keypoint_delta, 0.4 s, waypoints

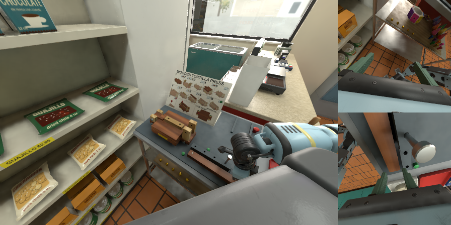R 310 532 168, 28 94 -19, 61 -2 79, 42. L -240 643 -11, 42 67 61, 90 -20 -39, 110. Base. Head -17 41. Camera 1421, 0 66 75, 100 0 0

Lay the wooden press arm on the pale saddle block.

R503518499496498493501501502 L500500500 B500500500
